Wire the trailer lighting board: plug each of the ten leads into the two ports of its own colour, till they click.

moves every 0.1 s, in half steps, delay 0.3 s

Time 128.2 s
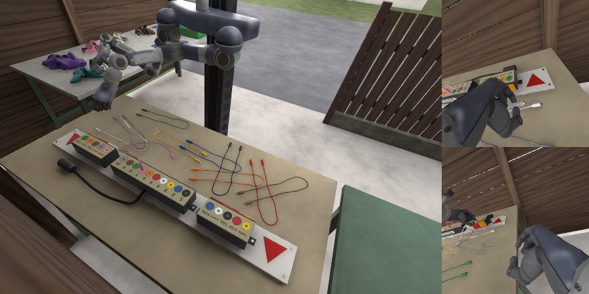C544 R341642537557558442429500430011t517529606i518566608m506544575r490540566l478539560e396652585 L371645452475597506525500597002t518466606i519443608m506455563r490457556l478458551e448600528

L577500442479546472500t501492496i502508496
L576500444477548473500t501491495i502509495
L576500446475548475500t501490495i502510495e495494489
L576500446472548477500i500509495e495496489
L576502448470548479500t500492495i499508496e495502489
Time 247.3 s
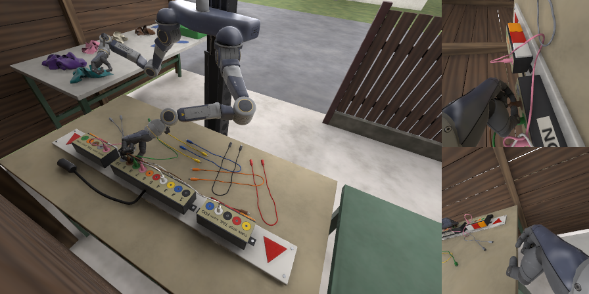C544 R341643537558557442429500430011t518528607i518566608m506544574r491540566l479539559e396652585 L420657382482561423598509485000t515462605i518440609m507455563r490457556l478459551e532622428

Lt505484490i504519487m500501502r500501502l500501501
Lt503497498i501506495m500501506r500501504l501502505
Lt502508501i499495498m500502508r500503507l501502506
Lt502510501i499493498m500501508r500502508l501502507
Lt502510502i499493500m499500506r500501505l500501504
Lt501504500i500497500
L502500500r500500502l500500501
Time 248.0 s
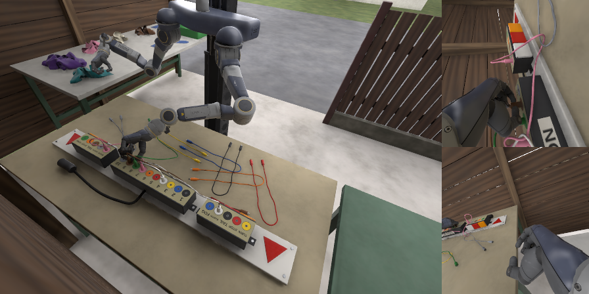C544 R341643537558557442429500430011t518528607i518566608m506544574r491540566l479539559e396652585 L420657382482561423598509485003t517466606i518439607m507457570r490459562l479460556e532622428

L502498504t499499499i500501500
L508482519
L514462538
L521438551
L520424558504498500500
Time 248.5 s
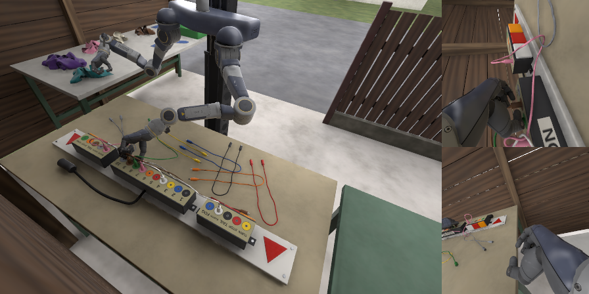C544 R341643537558557442429500430011t518528607i518566608m506544574r491540566l479539559e396652585 L420657383482561423598509485012t517472606i518434607m506457574r490460566l479461559e532622428

L504432573514494498500
L485450587525488495500e452468475
L464476595533484494500e420480475
L449500595539482494500e401494483
L446512593543480497500e398504493
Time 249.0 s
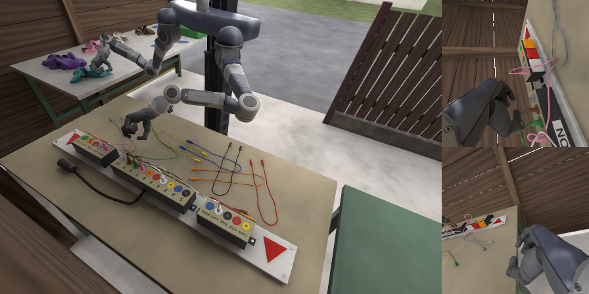C544 R341642537558557442429500430011t518528607i518566608m506544574r491540566l479539559e396652585 L423640400485567427599510488012t517472606i518434607m506457574r490460566l479461560e535617427

L448516587546480499500e407508502
L451516583548480501500
L453516581548478501500
L453518579546478503500
L453518579546478507500e443526524
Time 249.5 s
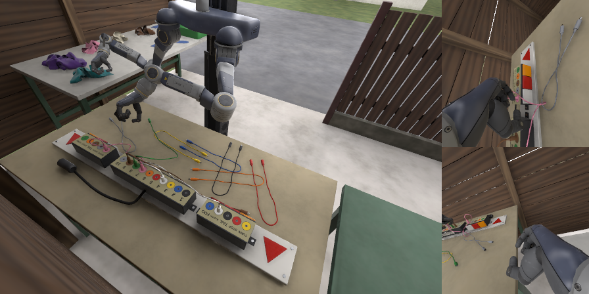C544 R341643537558557442429500430011t518528607i518566608m506544574r491540566l479539559e396652585 L409642425498590457599507509012t517472606i518434607m506457574r490460566l479461560e511616423

L453518579547478509500e453530527
L455520580547480511500e461536530
L455522582545480515500e466542535
L453522585542480517500e470544539
L452530587538480516500e473546543
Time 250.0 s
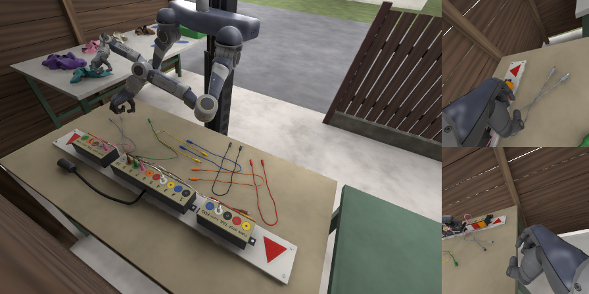C544 R341643537558557442429500430011t518528607i518566608m506544574r491540566l479539559e396652585 L396648449497600500595503532012t517472606i518434607m506457574r490460566l479461560e493622429

L455540584535482514500e479548546
L464556569527486513500e491550545
L475568550519490510500e504548539
L489566529511496507500e511538529
L497552510
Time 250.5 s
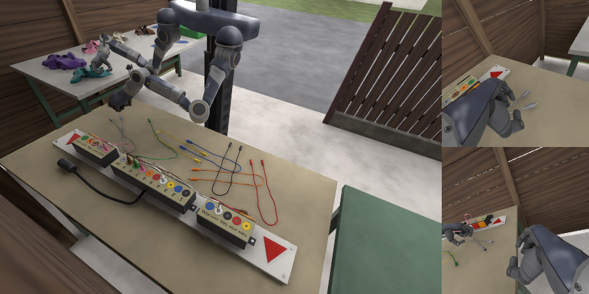C544 R341643537558557442429500430011t518528607i518566608m506544574r491540566l479539559e396652585 L382657473481592534588500548012t517472606i518434607m506457574r490460566l479461560e485634440

L502528500
hold
hold
L502498500
L502500500500498500500
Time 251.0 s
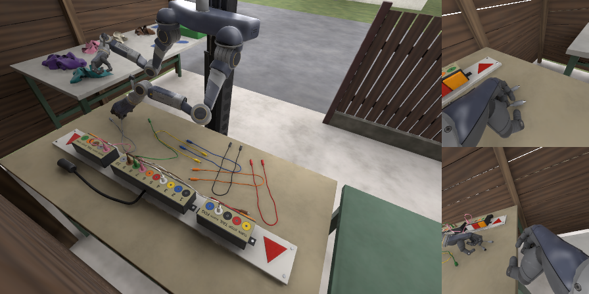C544 R341643537558557442429500430011t518528607i518566608m506544574r491540566l479539559e396652585 L379670479477589540586500551012t517472606i518434607m506457574r490460566l479461560e487643447

L494512497500492500500
L487524495500486500500
L485530494500486500500
L490532497500490500500
L496528498500494500500
L500518500
L502508500
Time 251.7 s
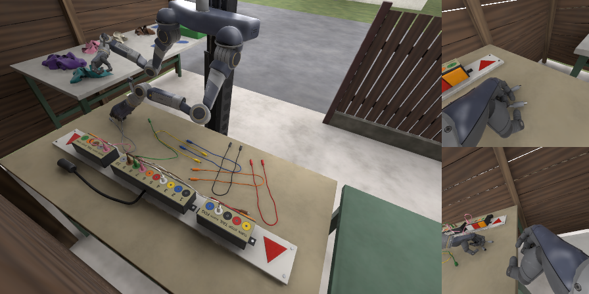C544 R341643537558557442429500430011t518528607i518566608m506544574r491540566l479539559e396652585 L376675478474589538582499558012t517472606i518434607m506457574r490460566l479461560e485644449

hold
hold
hold
Lt500496500i500505500
hold
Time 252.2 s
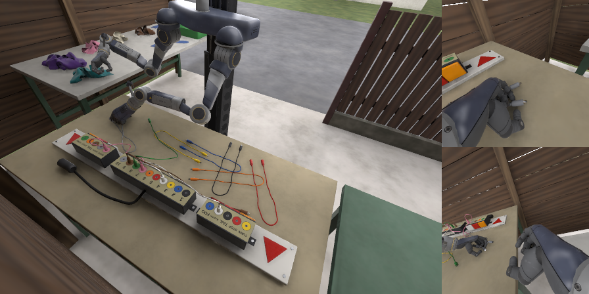C544 R341643537558557442429500430011t518528607i518566608m506544574r491540566l479539559e396652585 L375679477473589537580499560011t517472606i518434607m506457574r490460566l479461560e486646451

hold
L504502500t500497500i500505500
hold
Li500505500
Lt500500499i500502499r500500499
Lt500495498i501506497m500500498r500500497l500500498
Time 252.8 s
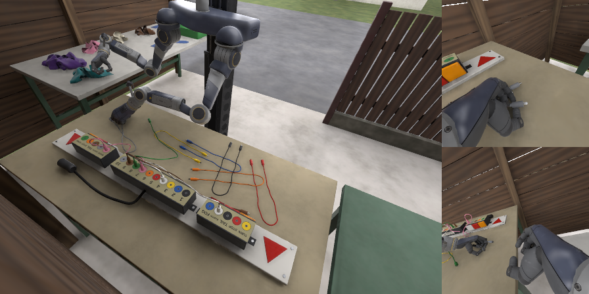C544 R341643537558557442429500430011t518528607i518566608m506544574r491540566l479539559e396652585 L375679477473589537580500560005t517468606i518439608m506457574r490460566l479461560e486646451

Lt501490496i502510495m500500497l501500497
Lt501489495i502511495m500500497r500500497
Lt501489495m500500497r500500497l501499497
Li502510495m500500497r500500497
Lt501489495m500500497r500500497l500500498
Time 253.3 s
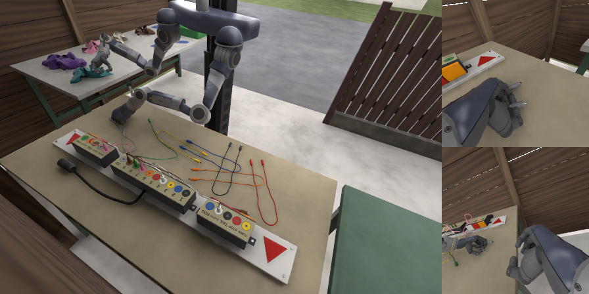C544 R341643537558557442429500430011t518528607i518566608m506544574r491540566l479539559e396652585 L375679477473589537580499560001t518466606i519443607m506457572r490460564l479461558e486646451

Lm500500497r500500497l500500498
hold
L502486500t501489494i502511495m500500497r499499498l500499498
L502460500e489484487
L500434500494502497500t500490495i500509495m500499498r500499498l500499498e478468478
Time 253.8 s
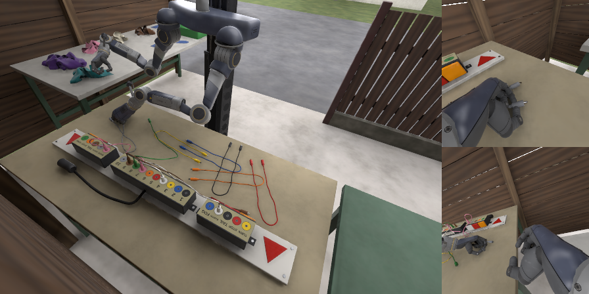C544 R341643537558557442429500430011t518528607i518566608m506544574r491540566l479539559e396652585 L375679477473589537580499560000t518465606i519443607m506457567r491460560l479460554e486646451

L500420498487508493500t500494497i497505497m500499498r500499498e463452474
L501414490477514485500t501495498i498504498l500499499e451434471
L503412476468520480500t501494497i501506498m500499499r500498499e445418470
L504420462460524478500t501492496i502507496
L505438450456524477500t500494497i501506497
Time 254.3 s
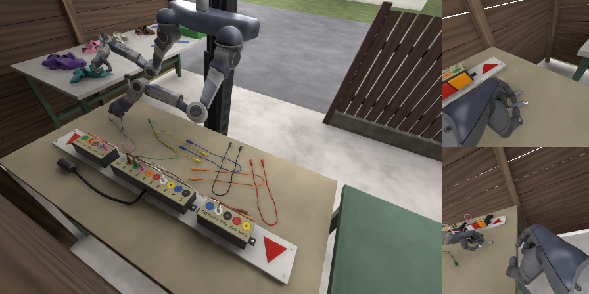C544 R341643537558557442429500430011t518528607i518566608m506544574r491540566l479539559e396652585 L375667477476591533582500558001t517466606i519444607m506456564r490459557l478459551e481640447

L508456441454524477500t500495497
L509472437454526479500i500505498
L509482437454526483500
L511490437451526487500t500494497i501506497e502460482
L511492435449526488500t500495498
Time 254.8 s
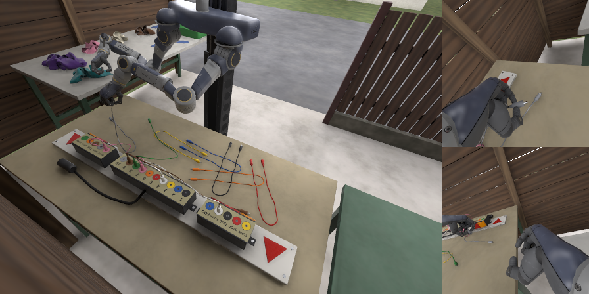C544 R341643537558557442429500430011t518528607i518566608m506544574r491540566l479539559e396652585 L377649465500600500592500539002t518466606i519443608m506455563r490457556l478458551e470619441

L513492435449526490500
L513494435451524493500
L514496431450524497500
L516496427450526499500
L519494422450526501500e546484469
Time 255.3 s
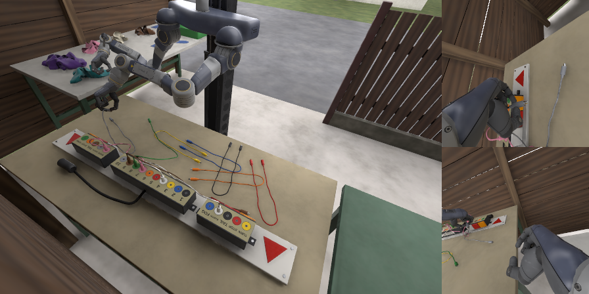C544 R341643537558557442429500430011t518528607i518566608m506544574r491540566l479539559e396652585 L379646445507588454599500515002t518466606i518443608m506455563r490457556l478458551e471609436

L517496419453524503500
L515498417461520504500
L513504417472514503500
L511510415484508502500
L506520426494504501500
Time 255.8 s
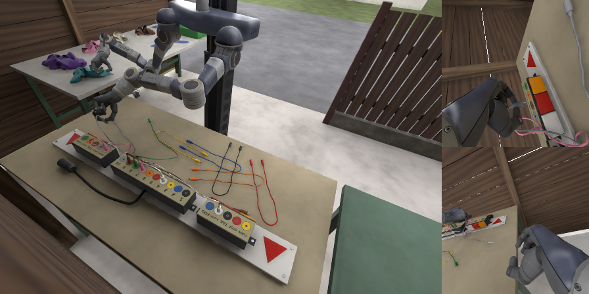C544 R341643537558557442429500430011t518528607i518566608m506544574r491540566l479539559e396652585 L382643423493558419600500492002t518466607i518443608m506455563r490457556l478458551e482606428

L501530450
L499528474
L499514490
L502502500e498496500
hold
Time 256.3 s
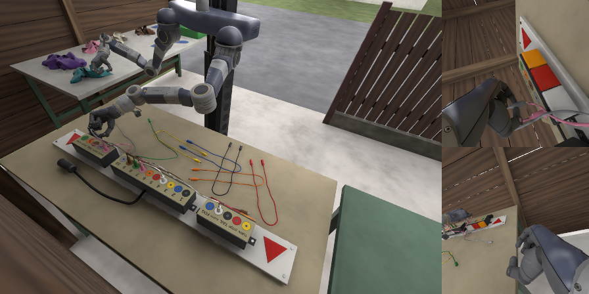C544 R341643537558557442429500430011t518528607i518566608m506544574r491540566l479539559e396652585 L384648403487546412599500485002t518466606i518443608m506455563r490457556l478458551e491608425

hold
hold
L502502500495500510500
L500508502490500521500
L500510502489500525500t499494497i501506496
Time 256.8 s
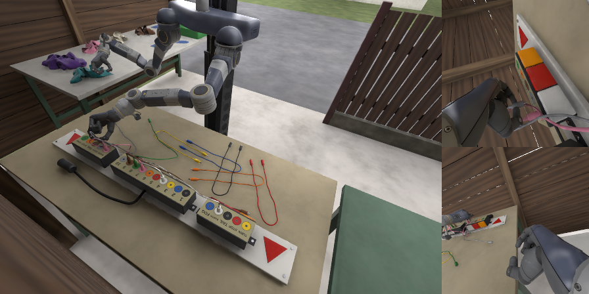C544 R341643537558557442429500430011t518528607i518566608m506544574r491540566l479539559e396652585 L383649402486546412599500485002t518466607i518443608m506455563r490457556l478458551e491609425

L502508502489500523500t499495498i501506497
L502508502493500513500
L502506502
L502504500
L504506500
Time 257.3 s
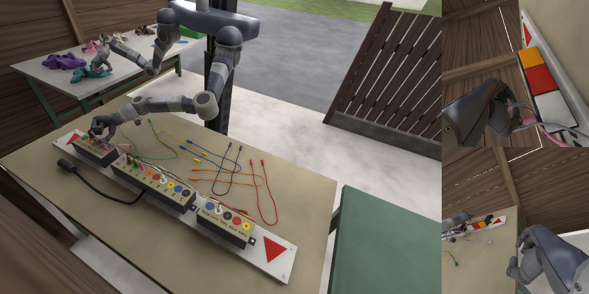C544 R341643537558557442429500430011t518528607i518566608m506544574r491540566l479539559e396652585 L383651402480536409598515484002t517466606i519443608m506455563r490457556l478458551e494618427

L504508500
L504508500
L502508500510502499500
L502508500523504496500t501494497e505480490
L504504498527506495500t502493497i502507496
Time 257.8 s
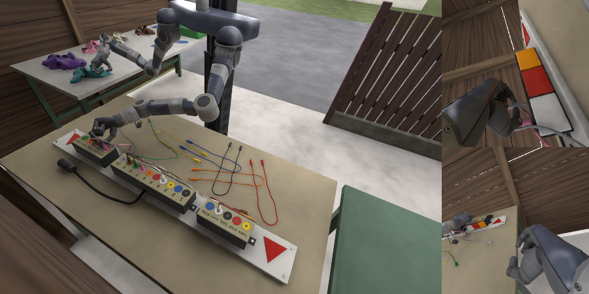C544 R341643537558557442429500430011t518528607i518566608m506544574r491540566l479539559e396652585 L383653402479535409597516484002t517466607i519443608m506455563r490457556l478458551e494621428

L504504498529506495500t503492496i502508495
L502504500529504495500t503491496i502509495
L502504502527504495500t503489495i501510495
L504502502516502498500t504488494i501511494
hold
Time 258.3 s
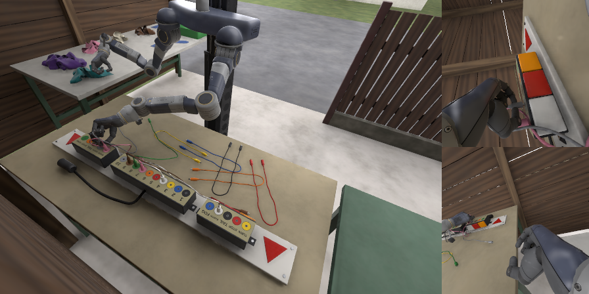C544 R341643537558557442429500430011t518528607i518566608m506544574r491540566l479539559e396652585 L383655402477551417597516483002t515466606i520444607m506455563r490457556l478458551e495616426

hold
L502502504502502500500
hold
hold
L502504504500500498500t504485491i502514491
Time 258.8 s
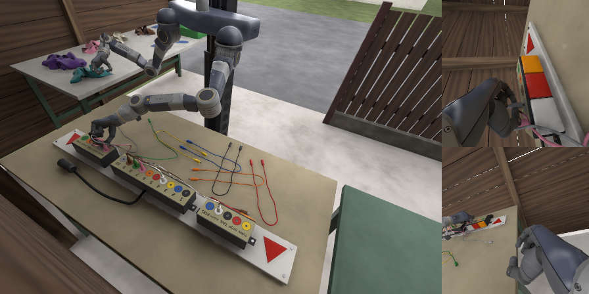C544 R341643537558557442429500430011t518528607i518566608m506544574r491540566l479539559e396652585 L383655402478561424597516484001t515466606i519443608m506455563r490457556l478458551e496612425

L501506506t506476484i505521484m500500501r499500501l500500501
L501510506t506472480i505525479
L503514506
L503516506i506526479r500500499
L504518504m500500499l500500499
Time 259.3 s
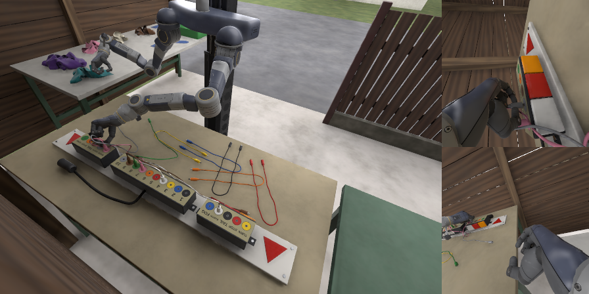C544 R341643537558557442429500430011t518528607i518566608m506544574r491540566l479539559e396652585 L383655402478561424597515484001t515465606i520443608m506455563r490457556l478458551e496612425

L501522506
L501524506
hold
L501518506t509473480i507528477
hold
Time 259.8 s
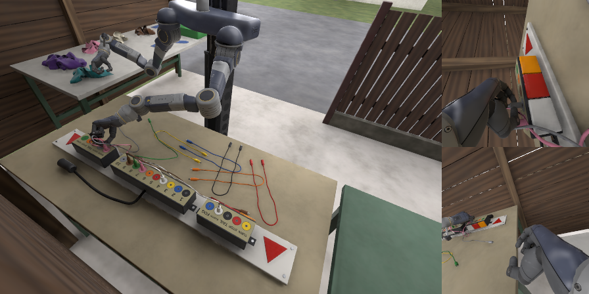C544 R341642537558557442429500430011t518528607i518566608m506544574r491540566l479539559e396652585 L383656403477561424597516484000t513464606i518443609m506455563r490457556l478458551e496613425

hold
L503508506504500502500
L503502506506500505500
L503506506
L503510508
L503514508
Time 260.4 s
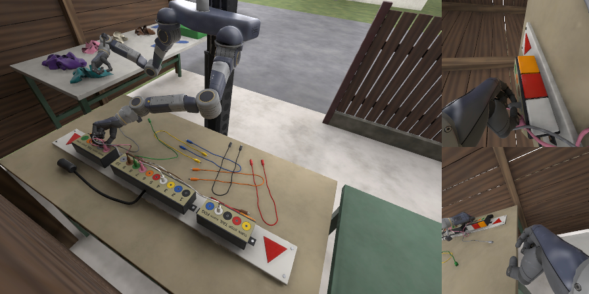C544 R341643537558557442429500430011t518528607i518566608m506544574r491540566l479539559e396652585 L383657403477561424597516484000t512463606i518442609m506455562r490457556l478458551e496614425

L503518508502502500500
hold
hold
L501512508
L499504506e496490498
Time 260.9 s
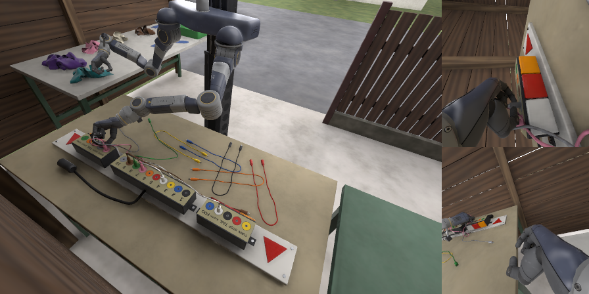C544 R341642537558557442429500430011t518528607i518566608m506544574r491540566l479539559e396652585 L383657403476561425597518484000t512463606i518442609m506455562r490457556l478458551e497615425

L499500506
L499496506
hold
hold
hold
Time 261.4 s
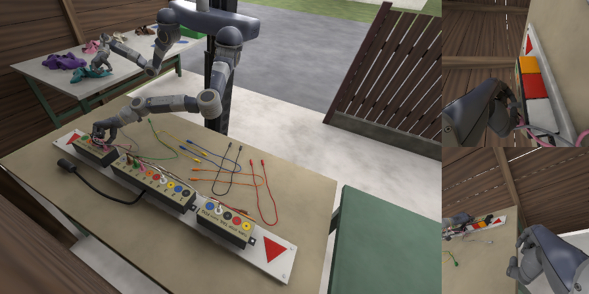C544 R341643537558557442429500430011t518528607i518566608m506544574r491540566l479539559e396652585 L383657403476562425597518484000t513463606i518442609m506455562r490457556l478458551e497614425

hold
hold
hold
L499498506
hold
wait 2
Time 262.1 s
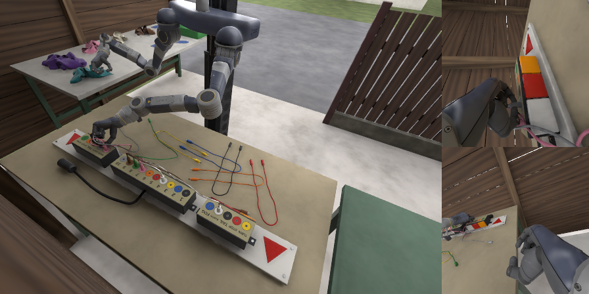C544 R341642537558557442429500430011t518528607i518566608m506544574r491540566l479539559e396652585 L383657402476562425597518484000t513463606i518442609m506455562r490457556l478458551e497613425

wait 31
Lt508472479
Lt508476484i506524481m500500502r500500501l501501501
Lt506489494i503511491m500501506r500501504l501502503
Lt504504500i500496498m500503508r500502508l501503506
Lt503509502i498492499m500501509r500501505l500501505
Lt503509502i495491500r500501503l500500503
Lt501506500r500500504l501500502
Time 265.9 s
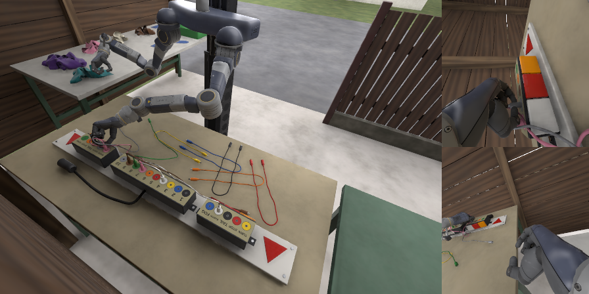C544 R341643537558557442429500430011t518528607i518566608m506544574r491540566l479539559e396652585 L383657402476562425597518484000t514464606i520442609m506456565r490458557l478459552e497613425

Lt500501499i499499500r500500504l501500502
L504498500r500500505
L509486513r500500504l500500501
L515468532l500500501
L521442549502498500500r500501500
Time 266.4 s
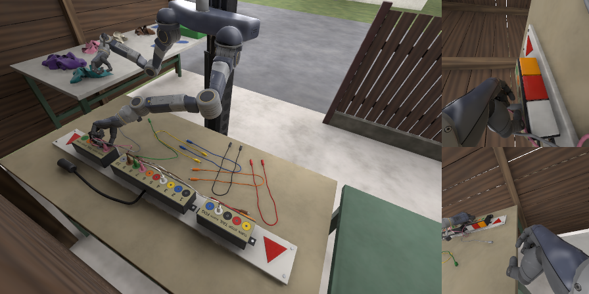C544 R341643537558557442429500430011t518528607i518566608m506544574r491540566l479539559e396652585 L383657403476562426597518484013t518473607i517434608m506457574r490459565l479461558e497614425

L524422555r500500498
L515428562512492497500r500500498e485452492
L502448571527486493500r500500498
L485474579537480492500
L475496582545474493500
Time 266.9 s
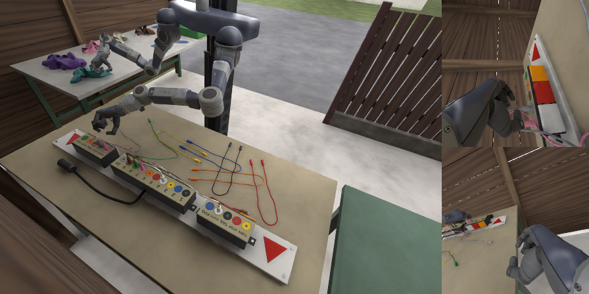C544 R341643537558557442429500430011t518528607i518566608m506544574r491540566l479539559e396652585 L386646413476563426597518485012t517472607i517434608m506457574r490460568l479461560e499609423

L472510575549472495500
L474514570551472497500e438512532
L475518564550472501500e453516529
L475518562550472505500e463526528
L477520560549472509500e471532527
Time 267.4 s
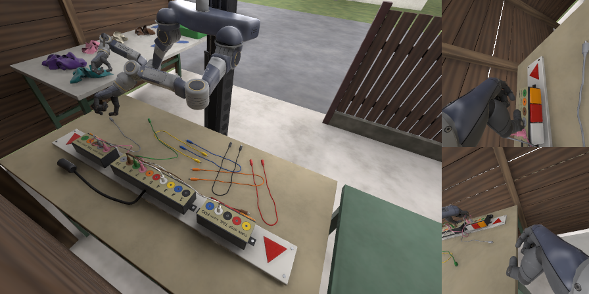C544 R341643537558557442429500430011t518528607i518566608m506544574r491540566l479539559e396652585 L383641434493586450599514510012t517472607i517434608m506457574r490460566l479461560e483605427

L477520560549472511500e479534524
L477522562549472515500
L477526564546472517500
L479534566544474519500
L479544568542476521500
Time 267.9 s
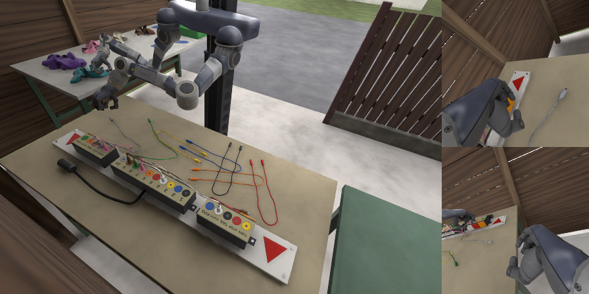C544 R341643537558557442429500430011t518528607i518566608m506544574r491540566l479539559e396652585 L376647453495600494591507541012t517472607i517434608m506457574r490460566l479461560e474612435

L482554558534478520500
L487562545524482517500e513554528
L493562527515490512500e514540520
L499558512
L502538504
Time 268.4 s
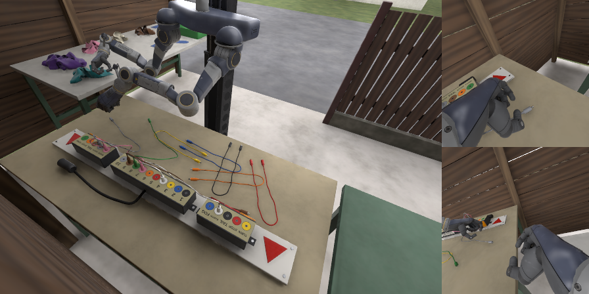C544 R341643537558557442429500430011t518528607i518566608m506544574r491540566l479539559e396652585 L368658471476592530578500562012t517472607i517434608m506457574r490460566l479461560e473627443

L504516500
hold
hold
L495510491500496500500
L490522485500492500500
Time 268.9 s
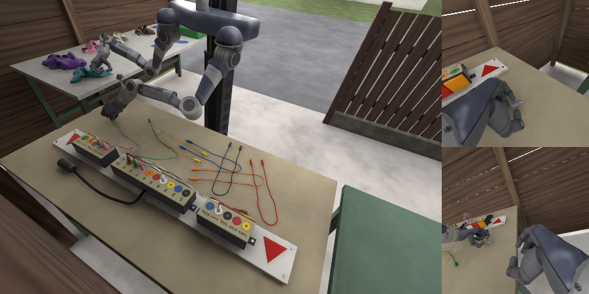C544 R341643537558557442429500430011t518528607i518566608m506544574r491540566l479539559e396652585 L367670475470589535575500566012t517472607i517434608m506457574r490460566l479461560e476634446

L492532485500492500500
L495532489500494500500
L499526494500496500500
L500518498
L502510500
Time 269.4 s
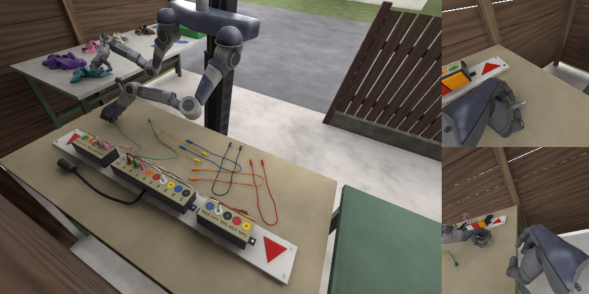C544 R341643537558557442429500430011t518528607i518566608m506544574r491540566l479539559e396652585 L365675473469589533572500569012t517472607i517434608m506457574r490460566l479461560e475636448

hold
hold
Lt500495500i501505500
hold
Li501505500
Li500505500
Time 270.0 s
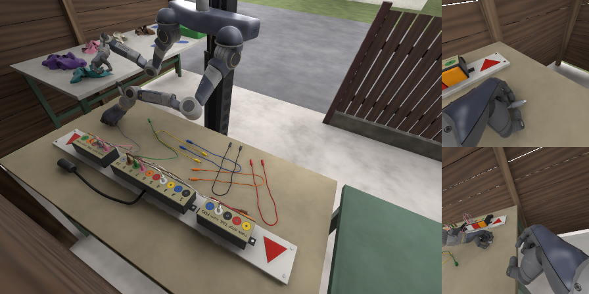C544 R341643537558557442429500430011t518528607i518566608m506544574r491540566l479539559e396652585 L364679472468589533571500570011t518472606i517434608m506457574r490460566l479461560e475637449

Li500505500
Lt499498500i500505500
Lt499500499i500502499
Lt500494497i501506497m500500498r500499498l500500498
Lt501489495i502510494m500500497r500500497l501500497
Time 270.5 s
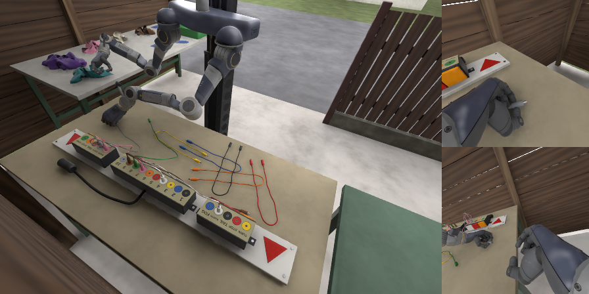C544 R341643537558557442429500430011t518528607i518566608m506544574r491540566l479539559e396652585 L364679472468589533571500570003t518467606i518441608m506457574r490460566l479461560e475637449

Lt501488495i502511494m500500497r500500497
Lm500500497r500500497l501499497
Lm500500497r500500497
Lm500500497r500500497l500500498
Lm500500497r500500497l500500498
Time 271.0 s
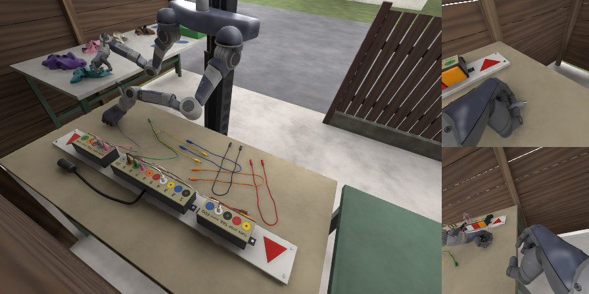C544 R341643537558557442429500430011t518528607i518566608m506544574r491540566l479539559e396652585 L364679472468589533571500570001t518466606i519444607m506457571r490460563l479461557e475637449

hold
L502486498m500500497r500499497l500499498e497490494
L502462498e493482487
L504432498496502498500t501491495i502509495m500499498l500499498e488470483
L506412499491508493500t500495497i501506497m500499498r499499499e476452481
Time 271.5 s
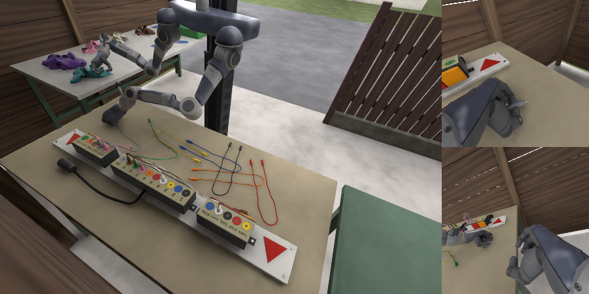C544 R341643537558557442429500430011t518528607i518566608m506544574r491540566l479539559e396652585 L364679472468589533571500570000t518465606i519444607m506457566r490460559l479460553e475637449

L511402487483514486500t501496498i501505498l500499499e470436477
L523402472476520479500m500499499r500499499e475428471
L537418456469524474500t500494497i501506497r500498499e487430468
L551440441465526474500t500493496i501507496e504438466
L557462434462526476500t500492496i501508496e516450466
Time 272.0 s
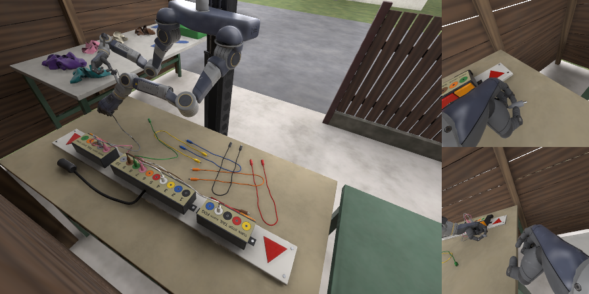C544 R341643537558557442429500430011t518528607i518566608m506544574r491540566l479539559e396652585 L365661470475593528575500566001t518466606i519443607m506456563r490458556l478458551e471627444

L558478432460526478500t501493496
L557488434458528477500t501494497i501506497
L557490436458528479500t501496498i501505498
L557490436456528483500e542474468
L559492436455528485500e548472467
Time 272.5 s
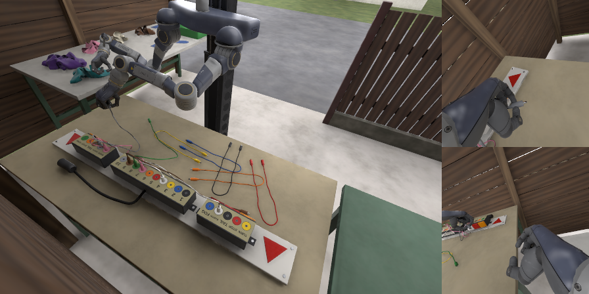C544 R341643537558557442429500430011t518528607i518566608m506544574r491540566l479539559e396652585 L379647454500600498588501547002t518466606i519444608m506455563r490457556l478458551e473612435

L559492438455528487500e556476468
L561492436455528491500e562478470
L561494434454526493500e574480470
L564494430454526495500e581484475
L563494424456526497500e595488478
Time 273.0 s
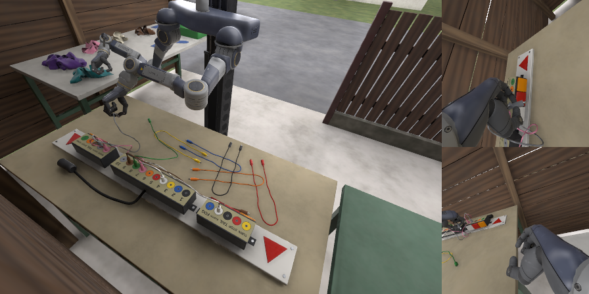C544 R341643537558557442429500430011t518528607i518566608m506544574r491540566l479539559e396652585 L395644435510589456598500521002t518466606i519443608m506455563r490457556l478458551e485605426

L561494416458526499500i501506497e602488485
L550498409460524502500e597492492
L534500405466520502500e583498499
L516508407475514503500e552506504
L500520411488508503500e526510503
